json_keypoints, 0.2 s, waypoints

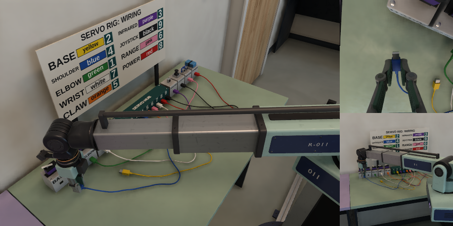R 694 -507 865, 0 0 -100, -74 -67 0, 15. Base. Camera 752 72 1608, -44 -62 -65, -82 58 1
{"arm": {"points": [693.9, -507.1, 984.9, 706.7, -495.8, 864.9, 681.0, -519.2, 865.0]}, "base": [0.0, 0.0, 0.000]}

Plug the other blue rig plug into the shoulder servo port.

{"arm": {"points": [664.6, -548.2, 977.7, 673.8, -544.5, 857.7, 655.4, -552.4, 857.7]}, "base": [-0.6, -0.2, 0.000]}
